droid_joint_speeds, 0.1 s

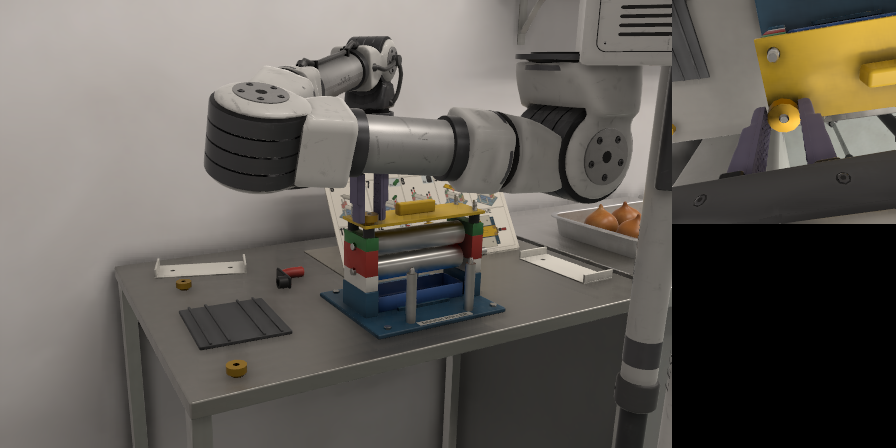R joints -43 93 72 139 -106 -99 123, 511 -139 172, 0 -1 -100, -65 -76 1, 27. Torso joints 687. Base. Camera 266 776 400, 30 -92 -25, -95 -31 0

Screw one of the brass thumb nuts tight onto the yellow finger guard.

[0.00, 0.00, 0.00, 0.00, 0.00, 0.00, 0.00, 0.58, 0.000, 0.000, 0.000, 0.00]
